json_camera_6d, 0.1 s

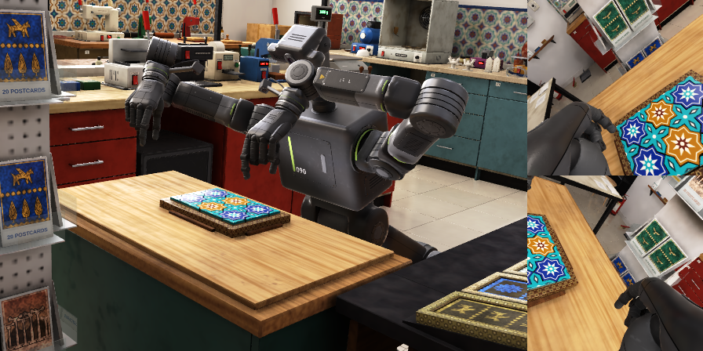R -278 -93 1592, -7 97 25, -23 23 -95, 43, tips 15 7 124, 15 86 126, 7 44 74, -10 40 66, -21 39 60. L -8 -11 1430, -7 96 26, 70 -14 70, 43, tips 15 -7 124, 15 -86 125, 6 -44 74, -10 -40 66, -22 -40 58. Base. Camera 489, 7 -96 -26
{"right": {"position": [-0.278, -0.093, 1.592], "rotation": [0.972, 0.125, -0.201, -0.225, 0.230, -0.947], "gripper": 0.043, "thumb": [0.015, 0.007, 0.124], "index": [0.015, 0.086, 0.126], "middle": [0.007, 0.044, 0.074], "ring": [-0.010, 0.040, 0.066], "little": [-0.021, 0.039, 0.060]}, "left": {"position": [-0.008, -0.011, 1.430], "rotation": [-0.715, -0.236, 0.659, 0.696, -0.140, 0.705], "gripper": 0.043, "thumb": [0.015, -0.007, 0.124], "index": [0.015, -0.086, 0.125], "middle": [0.006, -0.044, 0.074], "ring": [-0.010, -0.040, 0.066], "little": [-0.022, -0.040, 0.058]}, "base": [0.000, 0.000, 0.000]}

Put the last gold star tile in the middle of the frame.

{"right": {"position": [-0.278, -0.092, 1.592], "rotation": [0.972, 0.125, -0.201, -0.226, 0.231, -0.946], "gripper": 0.042, "thumb": [0.015, 0.008, 0.124], "index": [0.015, 0.086, 0.126], "middle": [0.007, 0.044, 0.074], "ring": [-0.010, 0.040, 0.066], "little": [-0.021, 0.039, 0.060]}, "left": {"position": [0.033, -0.010, 1.379], "rotation": [-0.471, -0.265, 0.841, 0.879, -0.062, 0.473], "gripper": 0.044, "thumb": [0.015, -0.007, 0.124], "index": [0.015, -0.086, 0.125], "middle": [0.006, -0.044, 0.074], "ring": [-0.010, -0.041, 0.066], "little": [-0.021, -0.039, 0.059]}, "base": [0.000, 0.000, 0.000]}
